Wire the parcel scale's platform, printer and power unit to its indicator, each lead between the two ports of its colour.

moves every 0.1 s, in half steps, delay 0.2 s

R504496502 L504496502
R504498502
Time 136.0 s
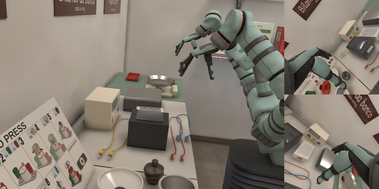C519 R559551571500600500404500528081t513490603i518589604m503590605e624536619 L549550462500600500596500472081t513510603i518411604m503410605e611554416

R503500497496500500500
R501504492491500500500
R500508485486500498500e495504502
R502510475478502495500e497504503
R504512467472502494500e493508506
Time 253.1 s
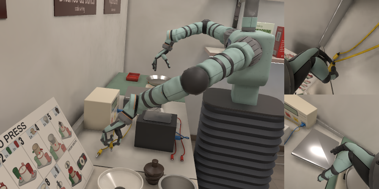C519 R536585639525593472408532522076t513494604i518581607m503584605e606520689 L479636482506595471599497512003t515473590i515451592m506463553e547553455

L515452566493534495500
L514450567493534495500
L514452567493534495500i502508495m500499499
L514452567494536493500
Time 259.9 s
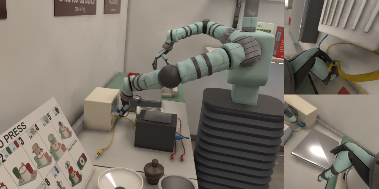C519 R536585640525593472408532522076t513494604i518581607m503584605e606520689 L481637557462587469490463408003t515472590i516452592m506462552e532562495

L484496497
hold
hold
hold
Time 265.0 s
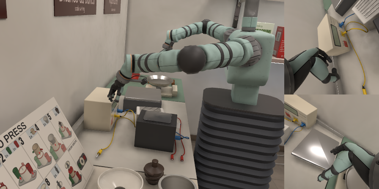C519 R536585639525593472408532522076t513494604i518581607m503584605e606520689 L475601512480592466554482418012t514478590i514443592m506464562e543536455

L488506429509464504500
L490510439509464504500
L491520446509466504500
L493532451509466504500
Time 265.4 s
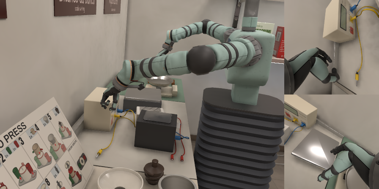C519 R536585639525593472408532522076t513494604i518581607m503584605e606520689 L472603495487594469575489435012t514478590i514443592m506464562e549535449

L495550463509466504500
L498564475509466504500
L499566488509466504500
L499564497509468504500
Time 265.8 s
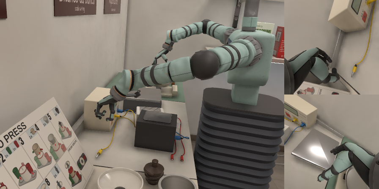C519 R536585639525593472408532522076t513494604i518581607m503584605e606520689 L470612484492596474590496456012t514478590i514443592m506464562e551539448

L502560501507476503500
L504558502504484502500
L504550500
L502538501
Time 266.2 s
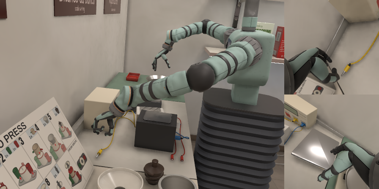C519 R536585639525593472408532522076t513494604i518581607m503584605e606520689 L469625482495598479597499476012t514478590i514443592m506464562e550550451

L502522501
L502506501
hold
L502498501
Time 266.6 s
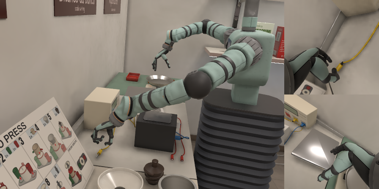C519 R536585639525593472408532522076t513494604i518581607m503584605e606520689 L469636482496598479598500481012t514478590i514443592m506464562e550557454

hold
hold
hold
L500510500e491504509
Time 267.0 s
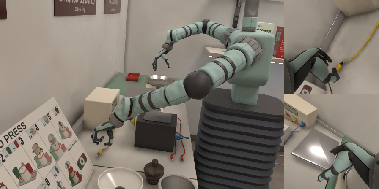C519 R536585639525593472408532522076t513494604i518581607m503584605e606520689 L469637482496598479598500481012t514478590i514443592m506464562e550557454

L499524502502498501500
L497526501
L500524500
L502520501
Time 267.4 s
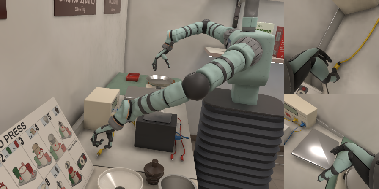C519 R536585639525593472408532522076t513494604i518581607m503584605e606520689 L469641483496598480598500482012t514478590i514443592m506464562e549558455

L502516501
hold
hold
hold
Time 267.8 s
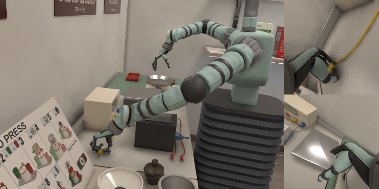C519 R536585639525593472408532522076t513494604i518581607m503584605e606520689 L468645483496598480598500482012t514478590i514443592m506464562e548562458

Lt501495500i501505500
hold
hold
Li500505500
Lt500499500i500505500
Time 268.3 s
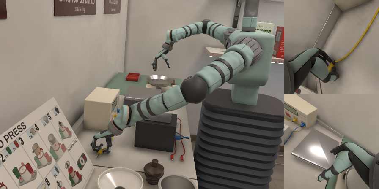C519 R536585639525593472408532522076t513494604i518581607m503584605e606520689 L468645483496598480598500482007t515474590i515447592m506464562e548562458

Lt500499500i500503500
L503498499t500501499
Lt500497498i501504497m500500498
Lt500494497i501507496m500500497
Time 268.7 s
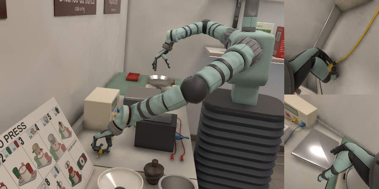C519 R536585639525593472408532522076t513494604i518581607m503584605e606520689 L468645483496598480598500482004t515474591i515450592m506464562e548562458

hold
L502494501t501492497i501507497m500500497
L502488501t501492497m500500497
L502478501i501508497
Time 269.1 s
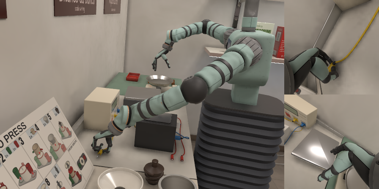C519 R536585639525593472408532522076t513494604i518581607m503584605e606520689 L469645483496598480598500482003t515473590i515451591m506464559e549562458

L503470499t501492497i502508496m500500497
L502466501
L502464501
L502470501m500500498
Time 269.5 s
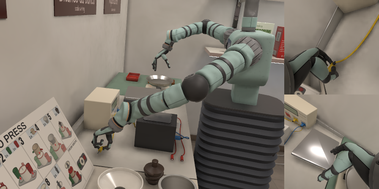C519 R536585639525593472408532522076t513494604i518581607m503584605e606520689 L469641483496598480598500482003t515473590i516452592m506464556e549560456

hold
hold
hold
L509466504500504500500m500499499
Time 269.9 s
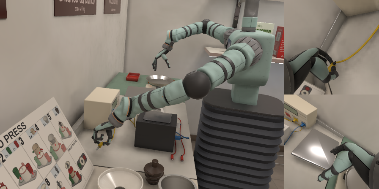C519 R536585639525593472408532522076t513494604i518581607m503584605e606520689 L468637483496598480598501482003t515473590i517452592m506464554e549557454

L517432510500508500500
L529418519500512500500
L539416530500514500500
L546422540501522498500
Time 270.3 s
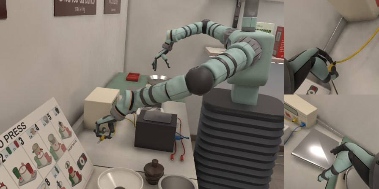C519 R536585639526592472408532522076t513494604i518581607m503584605e606520689 L471628484495598480598501478003t515473590i517452592m506463553e550552451

L550432546501530498500e513448480
L556438551501532498500e515448480
L562436558501532498500
L566436560501530498500
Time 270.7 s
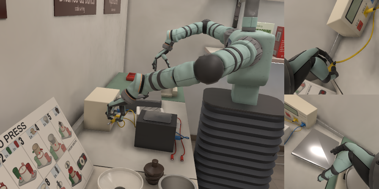C519 R536585639525593472408532522076t513494604i518581607m503584605e606520689 L481612493491598481592501460003t515473590i517452592m506463553e554541445

L566436560501530498500
L565438561501530498500
L566442564501530498500
L565452570501532498500
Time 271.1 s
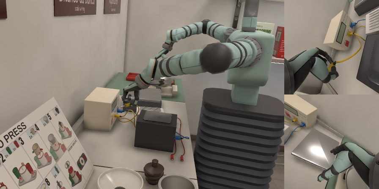C519 R536585639525593472408532522076t513494604i518581607m503584605e606520689 L494598507488598484580500440003t515473590i517452592m506463553e557532442

L565462577501532498500
L562476582501530498500
L560488586501530498500t502492497
L560492588502530501500
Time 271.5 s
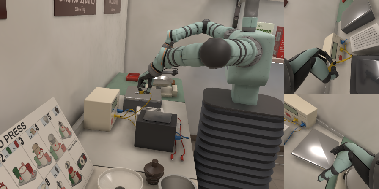C519 R536585639525593472408532522076t513494604i518581607m503584605e606520689 L508589523485598487564500424003t515473590i517452592m506463553e556528443

L560496588502530501500
L560498588501530498500
L559498585501528498500
L555496579501526498500
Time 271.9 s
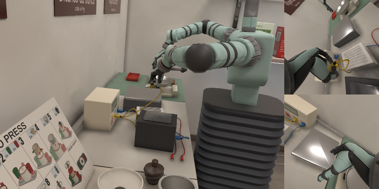C519 R536585639525593472408532522076t513494604i518581607m503584605e606520689 L521589542482598491545500411003t516472590i517452592m506463553e547534451

L549496572503526499500
L542496562502522501500
L534496548500516500500e475506548
L520498524
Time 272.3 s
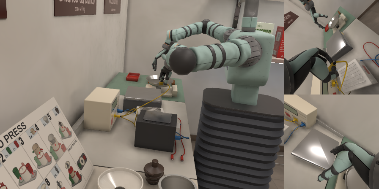C519 R536585640525593472408532522076t513494604i518581607m503584605e606520689 L532589560482598495526500404003t516472590i517452592m506463553e537540465

L508498506
L503498499503502499500
hold
L501496498500500500500
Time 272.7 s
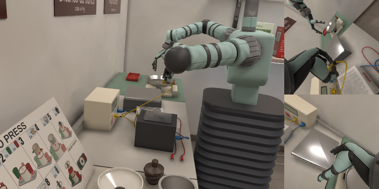C519 R536585640525592472408532522076t513494604i518581607m503584605e606520689 L536589565482598496521500402003t516472590i517452592m506463553e533541472

hold
hold
B500499501
B501490509
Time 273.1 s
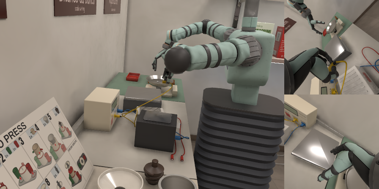C519 R536585640525593472408532522076t513494604i518581607m503584605e606520689 L535588565482598496521500402003t516472590i517452592m506463553e534541471

B502476522
B503463535
B504456541
B504457538
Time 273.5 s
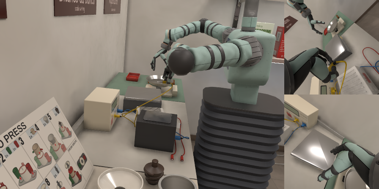C519 R533584640527593474407532518076t513494604i518581607m503584605e603520693 L536589566482598496525501403003t516472590i517452592m506463553e537541473

B503468529
B502485515
hold
hold
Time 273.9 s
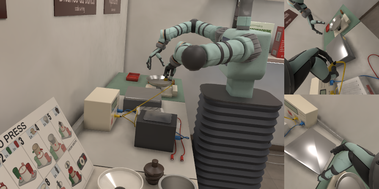C519 R528586651529592475406532508076t513494604i518581607m503584605e590520707 L538588577482598493534499406003t516472590i517452592m506463553e550541481

hold
hold
hold
hold
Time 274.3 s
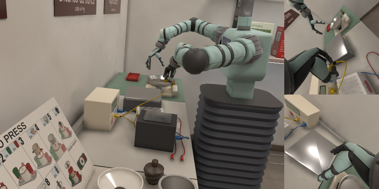C519 R527584646529593477406532508076t513494604i518581607m503584605e589520707 L538589572483598494535501406003t516472590i517452592m506463553e550541481

hold
hold
hold
Lt502492496i500508495
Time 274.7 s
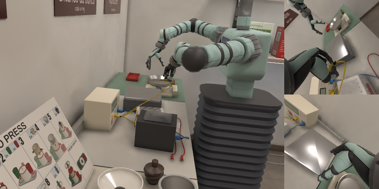C519 R527585649529592476406532508076t513494604i518581607m503584605e589520707 L538588575483598493535500406003t516472590i517452592m506463553e550541481

hold
R501500503t500503500i500505499m500498500 L504498506
R484510502503498499500t500505500i500502499m500495500 L509506530500504500500
R466522498505496498500t500505500i500501499 L514514558500508500500
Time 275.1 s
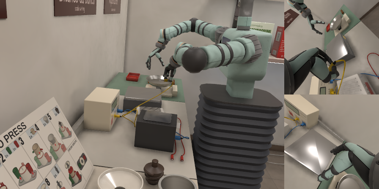C519 R527585648529593476406532508076t513494604i518581607m503584605e589520707 L538588574483598494535500406003t517473590i515452591m506463553e550541481

R451532496508496497500i500500499m500496500 L517522580500510500500
R444538497509496495500t500502500i500502499 L520526592500512500500
R440540497509494495500i500503498 L523526597502514501500
R439542499511492496500t500502500i500507498 L524524598502514501500
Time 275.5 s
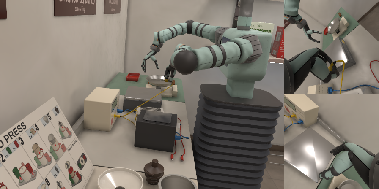C519 R518591648532593481406534507067t513499605i517579607m503579605e582524704 L541593588482598494529500404003t517473590i515452591m506463553e544546493

R438542497510494498500t500510501i500502500m500497500 L526526599502514501500
R439542495510494498500t500499500i500504498m500499500 L524526598502514501500
R441544496512492497500t500498500i500501499 L524528598502514501500
R441546496515492496500i500500499m500501500 L523526597502514501500
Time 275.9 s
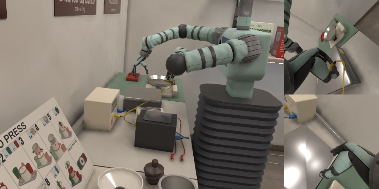C519 R504601648537592489408538505063t513504605i517581607m503578605e570531695 L545599611482598496519500402003t517473590i515452591m506463553e540553515

R449550497512494499500i500497499 L523526597502514501500
R461552498506496501500t500504500i500498500m500499500 L523526596502514501500
R477550498t501515500i500493501m500495500 L522522588502512501500
R487544499t500499500i500499500m500501500 L519518576502510501500
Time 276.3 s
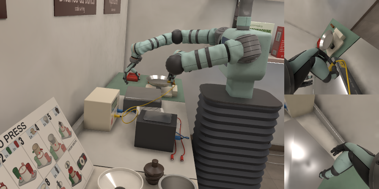C519 R492613648541591498409541503066t513500605i517580605m503578605e560540681 L550606633482598498508499400003t517473590i515452591m506463553e542558537

R495536498m500502500 L515514559504508500500
R499528497 L510510542504508500500e515494540
R502516496 L505506524502504501500e506482527
R502504496 L502500510e500484515
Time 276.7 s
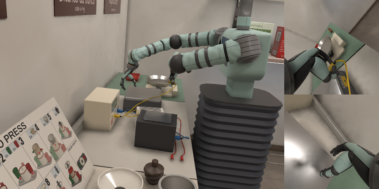C519 R489622648541591499409541503063t513502605i517578606m503578605e558547674 L554611649482598500501500400003t517473590i515452591m506463553e548560553

Le497486507
R503496499 Lt499492496
Le497490501
L503498499
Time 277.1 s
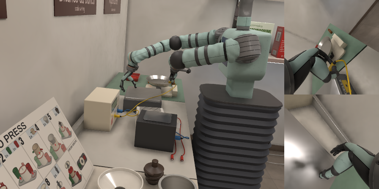C519 R489624648541591499409541503066t512500605i517578605m503579605e557549673 L554612652481598500500500400003t517473590i515452591m506463553e549556557

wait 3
L502496496
hold
R502494496
hold
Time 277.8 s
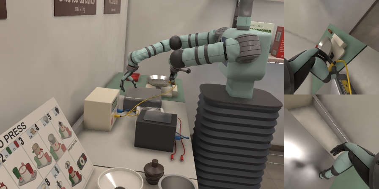C519 R489624648540591499409541503066t512500605i517578605m503579605e557549673 L554612652482598501500501400003t516473590i515452591m506463553e548555557

R503496497
hold
hold
R511496494
R517498490501502498500
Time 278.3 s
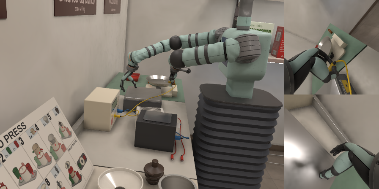C519 R489624648540591499409540503066t512500605i517578605m503579605e557549673 L554612652482598501500501400003t516473590i515452591m506463553e548555557

R517498490
R514496493
R511496496
hold
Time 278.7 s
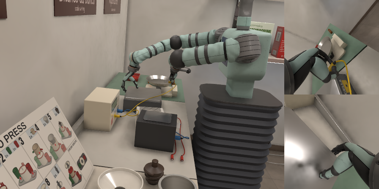C519 R492625646541591499409541504066t512500605i517578605m503579605e558548675 L554612652482598501500501400003t516473590i515452591m506463553e548555557

hold
R502496496m500498500 L503514493500504500500e499500497
R501496498i501498500 L502534486500506500500e501508494
L500546480499506502500e502520490
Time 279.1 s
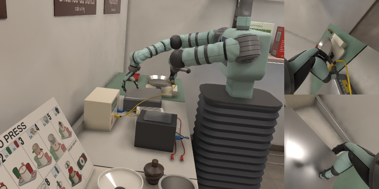C519 R492624646541591499409541504067t512500605i517580605m503580605e558548676 L554612652482598501500501400003t516473590i515452591m506463553e548555557

L501552478499508502500
L503554479500508500500
L502552481500508500500
R503496497 L500546485
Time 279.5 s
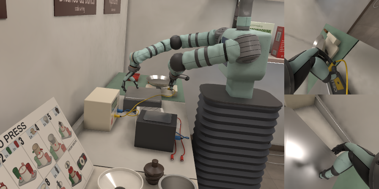C519 R492625646541591499409541504066t513500605i518579605m503579605e558548675 L554624648481598501494500400003t516473590i515452591m506463553e549558555

Ri500498501 L499538488t499492496
L500530489
Rm500498501 L500522491
L501512494
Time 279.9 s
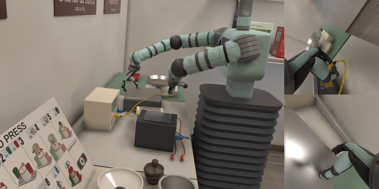C519 R492624646541591499409541504066t513500605i518579605m503579605e558548675 L553634645481598502491500400003t516473590i515452591m506463553e551564553

hold
Ri499498500m501498500
hold
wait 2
Ri500499500m500499499
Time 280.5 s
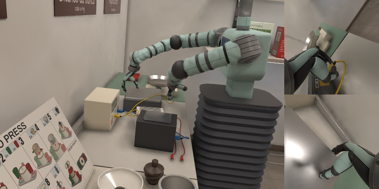C519 R492624646541591499409541504066t513500605i517578606m504578606e558548675 L553637644481598502491500400003t516473590i515452591m506463553e552567553

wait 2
L499496497498498499500
L495496498
Ri501498500 L495496498500498500500
L495496498
L492496499
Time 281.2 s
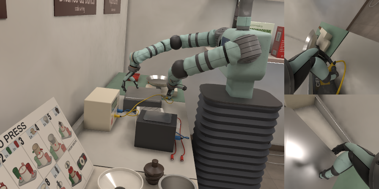C519 R492624646541591499409541504066t513500605i517579605m504579605e558548675 L552637644482598500492499400003t516473590i515452591m506463553e552566553

L492496499
L493498497500500500500
Rm500498501
hold
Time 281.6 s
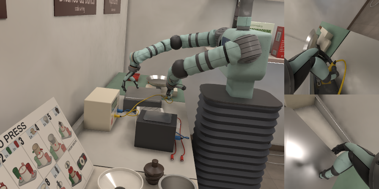C519 R492624646541591499409541504067t513500605i518579605m504579605e558548675 L551636645482598501493499400003t517473590i515452591m506463553e552566553

Rm499498501 Lt498492497
hold
Ri499497501m500497500 L493496497t498490496i502510495
Rm500497500 L487496499t498490495
L487498499
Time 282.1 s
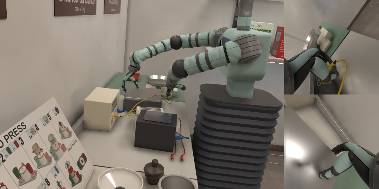C519 R492624646541591499409541504067t513500605i518579605m503579606e558548675 L551637645482598501493499400003t517473590i515452591m506463553e552566553

Ri500497500 Lt498490495
L495496496
L495496496
hold
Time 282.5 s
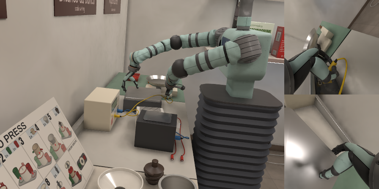C519 R492624646541591499409541504066t513500605i517578605m503579606e558548675 L550637645482598501493499400003t516473590i516452591m506463553e552565554

L497498497
Rm501498499 L506496496
L513490499
L514476502
L511460505
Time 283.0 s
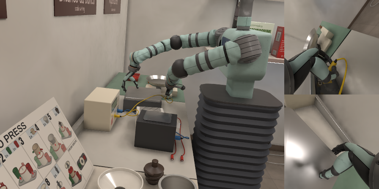C519 R492624646541591499409541504066t513500605i517578605m503578605e558548675 L550636645482598501493499400003t516473590i516452591m506463553e552565554

Ri501498500 L508450506
L508442508
Rm500499501 L507440510
Ri500498501 L507442510
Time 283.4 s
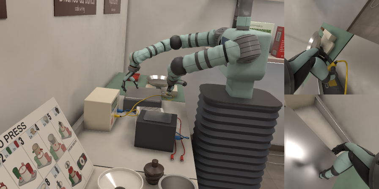C519 R492625646541591499409541504066t513500605i518578605m504578605e558548675 L552629646482598500493499400003t514472590i516452592m506463553e550562554

L505448509
L504456506e492468508
Ri500498500 L503464503
L504474502
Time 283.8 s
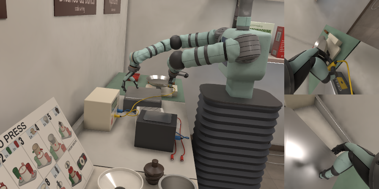C519 R492624646541591499409541504066t513500605i518578606m504579605e558548675 L553617649482598500493499400003t514472590i516452592m506463553e548555555

L503486499
L501492498
Rm499499500
hold
